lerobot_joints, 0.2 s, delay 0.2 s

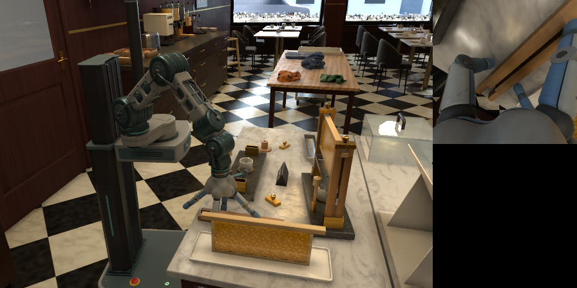R joints 109 -77 41 103 0 36 69, 343 -368 18, 0 0 -100, -18 -98 0, 64, tips 0 -41 158, 124 0 138, 0 41 157, -124 0 138. Torso joints 586. Base. Camera 413 -1323 712, -8 91 -41, 100 8 -1
{"j1.pos": 108.9, "j2.pos": -77.1, "j3.pos": 41.4, "j4.pos": 102.9, "j5.pos": 0.2, "j6.pos": 35.5, "j7.pos": 68.7, "grip.pos": 40, "thumb_x.pos": 0.0, "thumb_y.pos": -41.4, "thumb_z.pos": 157.7, "index_x.pos": 124.1, "index_y.pos": 0.0, "index_z.pos": 138.0, "middle_x.pos": 0.0, "middle_y.pos": 41.3, "middle_z.pos": 157.5, "ring_x.pos": -124.1, "ring_y.pos": 0.0, "ring_z.pos": 138.0, "t1.pos": 586.4, "forward.pos": 0.0, "left.pos": 0.0, "turn_left.pos": 0.0}

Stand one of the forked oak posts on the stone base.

{"j1.pos": 108.9, "j2.pos": -77.0, "j3.pos": 41.3, "j4.pos": 103.1, "j5.pos": 0.2, "j6.pos": 35.4, "j7.pos": 68.6, "grip.pos": 33, "thumb_x.pos": 0.0, "thumb_y.pos": -35.3, "thumb_z.pos": 157.7, "index_x.pos": 123.9, "index_y.pos": 0.0, "index_z.pos": 137.2, "middle_x.pos": 0.0, "middle_y.pos": 36.3, "middle_z.pos": 157.5, "ring_x.pos": -124.3, "ring_y.pos": 0.0, "ring_z.pos": 137.7, "t1.pos": 586.1, "forward.pos": 0.0, "left.pos": 0.0, "turn_left.pos": 0.0}
